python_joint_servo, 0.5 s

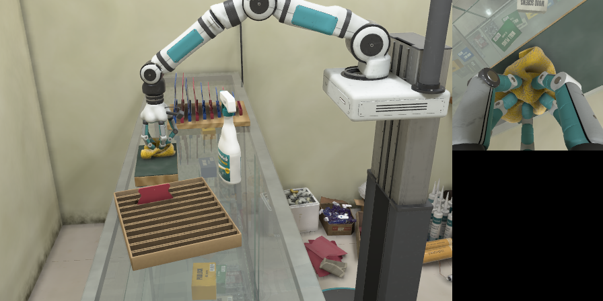R joints 7 63 64 0 53 -12, 736 -84 75, 0 1 -100, 100 8 0, 36, tips 0 -27 145, 22 -8 146, 15 21 147, -14 19 147, -23 -8 146. Torso joints 966. Base. Camera 588 1429 696, -5 -92 -40, -100 7 -2
arm.servo_j([0.126, 1.108, 1.109, 0.007, 0.926, -0.213])
arm.gripper.move(0.036)
arm.move_thumb(0.000, -0.027, 0.145)
arm.move_index(0.022, -0.008, 0.146)
arm.move_middle(0.015, 0.021, 0.147)
arm.move_ring(-0.014, 0.019, 0.147)
arm.move_little(-0.023, -0.008, 0.146)
torso.move(0.966)
base.move(0.000, 0.000, 0.000)

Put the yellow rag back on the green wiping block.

arm.gripper.move(0.068)
arm.move_thumb(0.000, -0.049, 0.146)
arm.move_index(0.035, -0.011, 0.147)
arm.move_middle(0.023, 0.032, 0.146)
arm.move_ring(-0.022, 0.031, 0.146)
arm.move_little(-0.037, -0.012, 0.146)
